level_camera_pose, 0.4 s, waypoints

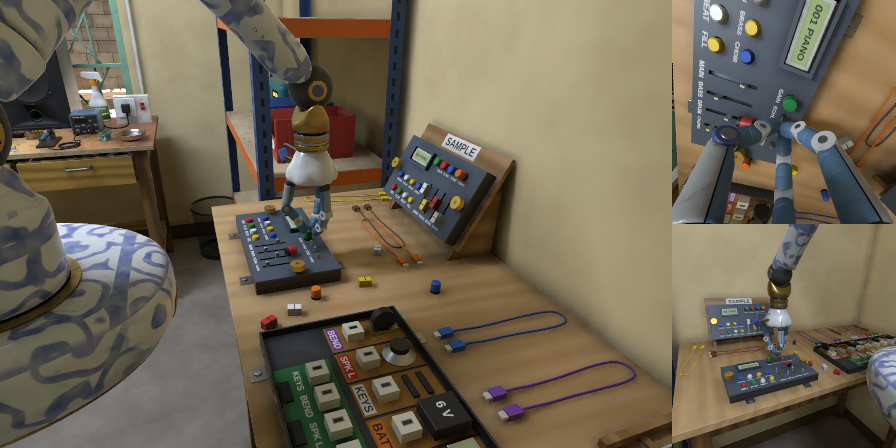R -40 356 735, 0 100 1, 99 0 15, 5, tips 0 -15 147, 4 2 147, -10 6 147. Base. Camera 426, 1 43 90, 100 -1 0
R490589434500600501599500515005t500500500i500500500m500500500 B500500500

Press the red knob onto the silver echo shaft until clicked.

R490589434500600501599500515000t500508500i499501500m506496500
